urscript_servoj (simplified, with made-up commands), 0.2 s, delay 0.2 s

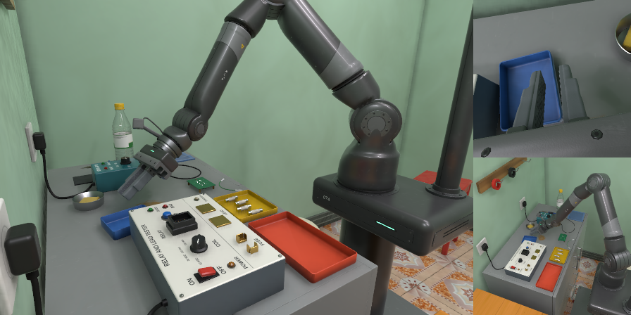R joints 50 36 28 119 128 22 14, 659 -182 62, 79 15 -60, 18 -98 -1, 18. Camera 765 473 329, -50 -82 -29, -85 52 0
servoj([0.8665, 0.6325, 0.4862, 2.0805, 2.2266, 0.3909, 0.2446])
rq_move(213)

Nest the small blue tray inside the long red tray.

servoj([0.7766, 0.7189, 0.4051, 2.0477, 2.3458, 0.4548, 0.1302])
